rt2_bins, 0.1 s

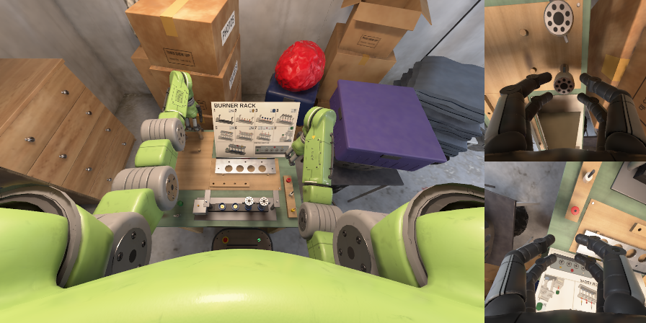R 455 -247 154, 0 0 -100, -35 94 0, 30, tips 18 -23 147, 18 23 146, -18 23 146, -18 -23 147. L 684 247 123, 0 0 -100, 100 -9 0, 42, tips 19 29 146, 18 -29 146, -18 -29 146, -18 29 146. Base. Head 0 62. Camera 99 0 801, 47 0 -88, 0 -100 0

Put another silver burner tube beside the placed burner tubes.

0 128 128 128 128 128 128 194 128 128 128 128 128 128 128 128 128 128 128 128 127 128 124 128 128 128 170 128 128 128 128 128 128 128 128 128 128 128 128 128 128 128 128 128
